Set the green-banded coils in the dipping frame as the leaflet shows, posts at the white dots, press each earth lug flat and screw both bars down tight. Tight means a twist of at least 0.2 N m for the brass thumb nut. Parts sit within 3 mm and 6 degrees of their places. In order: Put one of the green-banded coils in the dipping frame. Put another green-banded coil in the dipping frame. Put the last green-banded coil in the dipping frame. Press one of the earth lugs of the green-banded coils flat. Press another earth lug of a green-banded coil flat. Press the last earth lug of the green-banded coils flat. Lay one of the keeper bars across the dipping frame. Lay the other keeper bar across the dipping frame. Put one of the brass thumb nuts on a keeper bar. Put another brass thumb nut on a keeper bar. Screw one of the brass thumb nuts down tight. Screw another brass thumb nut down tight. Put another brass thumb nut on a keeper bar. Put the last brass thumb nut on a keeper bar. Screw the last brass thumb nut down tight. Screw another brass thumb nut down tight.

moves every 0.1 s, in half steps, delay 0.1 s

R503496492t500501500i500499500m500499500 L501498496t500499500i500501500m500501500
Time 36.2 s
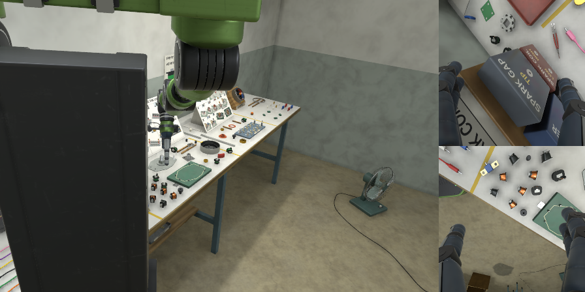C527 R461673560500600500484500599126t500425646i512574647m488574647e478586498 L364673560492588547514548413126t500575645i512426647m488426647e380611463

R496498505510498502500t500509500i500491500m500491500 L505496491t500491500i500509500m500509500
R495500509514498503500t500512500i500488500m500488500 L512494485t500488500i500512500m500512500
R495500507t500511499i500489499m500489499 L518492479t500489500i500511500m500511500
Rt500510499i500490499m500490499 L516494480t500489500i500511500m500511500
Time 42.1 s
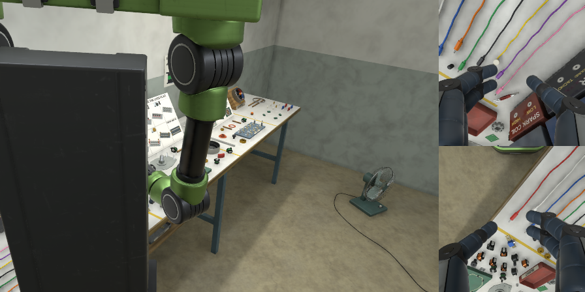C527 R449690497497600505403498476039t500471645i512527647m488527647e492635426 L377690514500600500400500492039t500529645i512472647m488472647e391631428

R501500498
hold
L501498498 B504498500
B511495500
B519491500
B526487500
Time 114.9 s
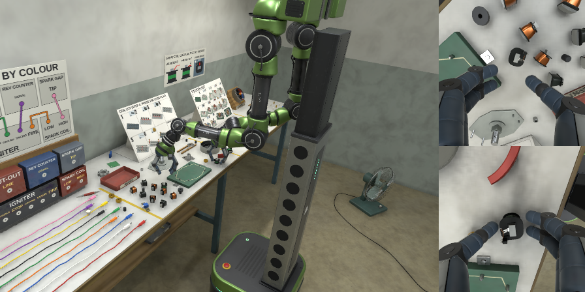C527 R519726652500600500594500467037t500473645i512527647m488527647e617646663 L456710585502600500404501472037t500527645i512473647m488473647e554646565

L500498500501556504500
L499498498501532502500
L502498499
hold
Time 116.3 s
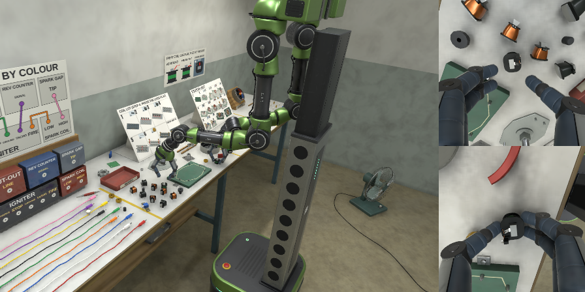C527 R519727652500600500594500467023t500479645i512520646m488520647e617646663 L456715582500600500400500505037t500527645i512473647m488473647e557646565

Rt500505498i500496498m500496498 L502546493
R502494499t500510496i500493497m500493497 L501538497
R502486499t500511496i500492497m500492497 L501530497
R502468499 L502520499
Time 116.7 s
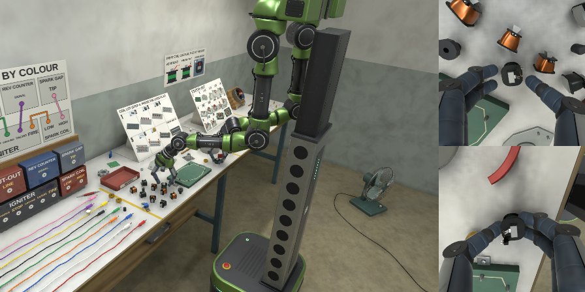C527 R519726652500600500594500467017t500482644i512517646m488517646e617646663 L456723581500600500400500505037t500527645i512473647m488473647e556646565

R503450501t500509497i500492498m500491498 L502512499
R503432501
R503424501 L502502499
R502432499m500491497
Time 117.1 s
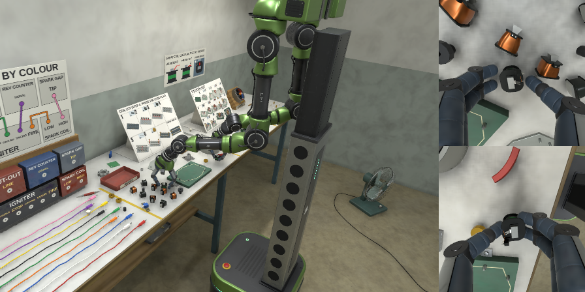C527 R519720652500600500594500467015t500484644i512516646m488517646e618646664 L456726581500600500400500505037t500527645i512473647m488473647e556646565

R502446499
R502466499
hold
hold
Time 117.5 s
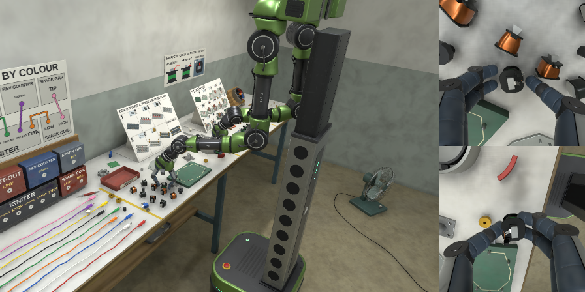C527 R519711652500600500594500467015t500484644i512516646m488516646e620645664 L456726581500600500400500505037t500527645i512473647m488473647e555646565

hold
hold
Lt500497500i500504500m500504500
L502498499500502500500t500490500i500511500m500511500
Lt500497499i500503499m500502499
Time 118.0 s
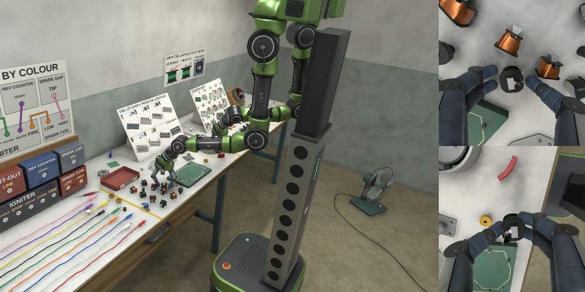C527 R519710652500600500594500467015t500484644i512516646m488516646e620645664 L456726581500600500400500505036t500527645i512474647m488474647e555646565

Lt500499500i500502500m500502500
Lt500499500i500501500m500501500
Lt500493499i500506499m500506499
Lt500489497i500509498m500509498
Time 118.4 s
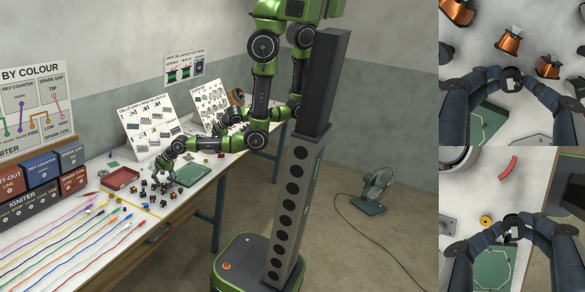C527 R519710652500600500594500467015t500484644i512516646m488516646e620645664 L456726581500600500400500506025t500522645i512479647m488479646e555646565

Lt500490497
L502492499t500495499i500505499m500504499
L502484499t500495499i500506499m500506499
L503464501t500494498i500506498
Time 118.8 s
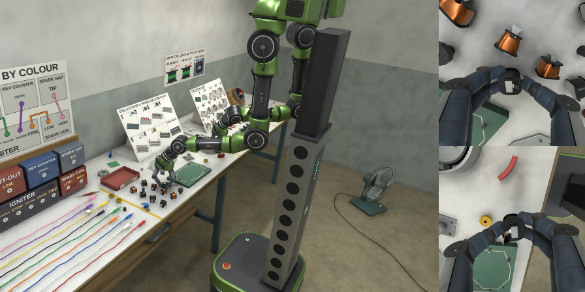C527 R519710652500600500594500467015t500484644i512516646m488516646e620645664 L456726581500600500400500506017t500517644i512483646m488483646e555646565

L503444501500498500500t500493498i500506498m500507498
L503426501t500492497i500506498
L504420499
L504432499i500507498m500507498
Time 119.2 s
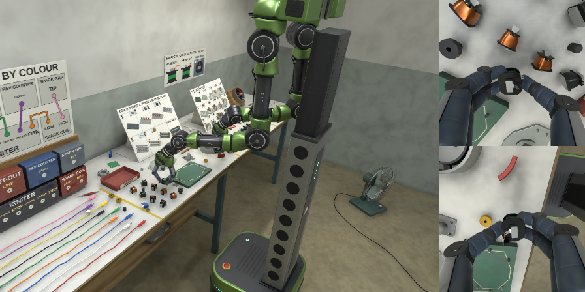C527 R519710652500600500594500467015t500484644i512516646m488516646e620645664 L456719581500600500400500505016t500517644i512484646m488484646e557646565

L504450499
L502472499
Lt500491497
Lm500508497
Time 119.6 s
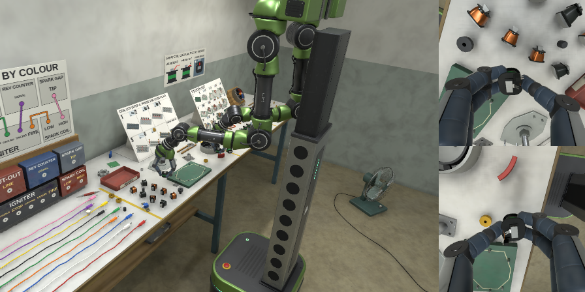C527 R519710652500600500594500467015t500484644i512516646m488516646e620645664 L456711581500600500400500505016t500517644i512484646m488484646e559646565

hold
Li500508497
hold
R504498501500502500500 Lt500490496m500509497
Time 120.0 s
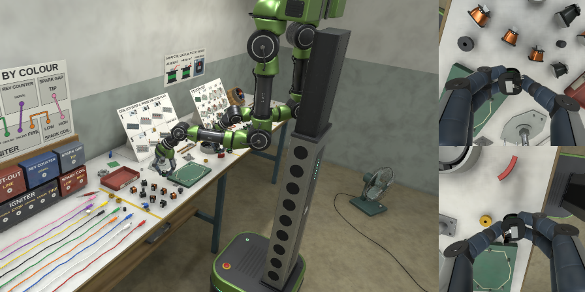C527 R519710652500600500594500467015t500484644i512516646m488516646e620645664 L456710581500600500400500505015t500516644i512484646m488484646e558646565

R507496508500512500500
R512494521500528500500
R519490542500554500500
R529488562500582500500
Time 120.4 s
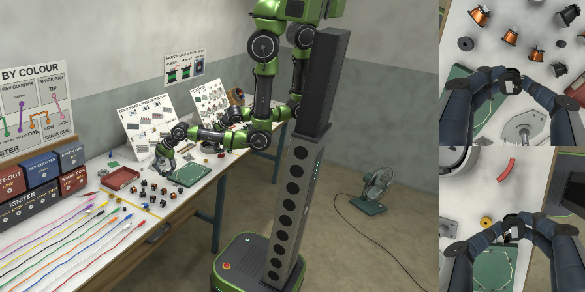C527 R520710653500600500593500462015t500484644i512516646m488516646e620645664 L456710581500600500400500505015t500516644i512484646m488484646e558646565

R535484581500606500500
R542482593502622499500
R543480602502630499500
R545480603502636499500
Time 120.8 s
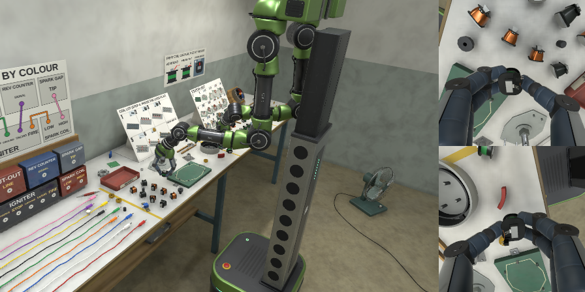C527 R524708664500600499564499423015t500484644i512516646m488516646e621645663 L456710581500600500400500505015t500516644i512484646m488484646e558646565

R546482605501638497500
R546484605501638497500
R546486605502638495500
R544488605501636497500
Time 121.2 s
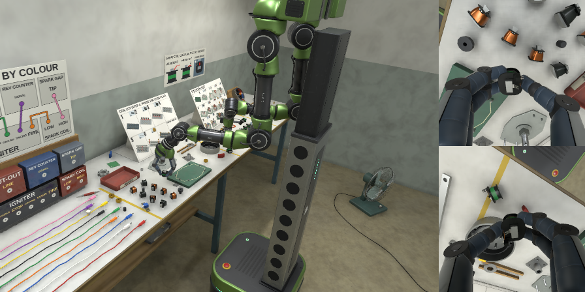C527 R531706680500600498497498400015t500484644i512516646m488516646e617646661 L456710581500600500400500505015t500516644i512484646m488484646e558646565

R535488611501630504500
R523488619505624513500i500493498m500490496
R512490629507618525500
R506492640510616533500
